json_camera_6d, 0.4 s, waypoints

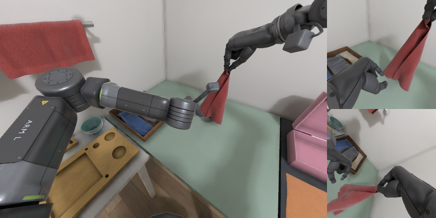R 229 -147 383, 9 43 90, -74 -57 35, 0, tips 14 42 125, 18 51 126, 6 45 63, -10 43 56, -22 42 51. L 154 12 474, 66 41 63, 27 65 -71, 8, tips 15 -30 124, 15 -63 125, 6 -44 75, -10 -40 66, -21 -39 60. Base. Head 12 32. Camera 1262, -4 -75 -66
{"right": {"position": [0.229, -0.147, 0.383], "rotation": [-0.664, 0.699, -0.265, -0.742, -0.573, 0.347], "gripper": 0.000, "thumb": [0.014, 0.042, 0.125], "index": [0.018, 0.051, 0.126], "middle": [0.006, 0.045, 0.063], "ring": [-0.010, 0.043, 0.056], "little": [-0.022, 0.042, 0.051]}, "left": {"position": [0.154, 0.012, 0.474], "rotation": [0.705, -0.633, -0.320, 0.267, 0.655, -0.707], "gripper": 0.008, "thumb": [0.015, -0.030, 0.124], "index": [0.015, -0.063, 0.125], "middle": [0.006, -0.044, 0.075], "ring": [-0.010, -0.040, 0.066], "little": [-0.021, -0.039, 0.060]}, "base": [0.000, 0.000, 0.000], "head": [0.202, 0.550]}

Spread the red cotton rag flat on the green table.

{"right": {"position": [0.229, -0.147, 0.383], "rotation": [-0.664, 0.699, -0.265, -0.742, -0.573, 0.347], "gripper": 0.000, "thumb": [0.017, 0.065, 0.116], "index": [0.021, 0.029, 0.115], "middle": [0.006, 0.045, 0.063], "ring": [-0.011, 0.043, 0.056], "little": [-0.021, 0.041, 0.052]}, "left": {"position": [0.188, 0.018, 0.486], "rotation": [0.620, -0.740, -0.260, 0.421, 0.593, -0.686], "gripper": 0.008, "thumb": [0.015, -0.030, 0.124], "index": [0.015, -0.063, 0.125], "middle": [0.006, -0.043, 0.074], "ring": [-0.010, -0.040, 0.066], "little": [-0.021, -0.039, 0.060]}, "base": [0.000, 0.000, 0.000], "head": [0.202, 0.550]}
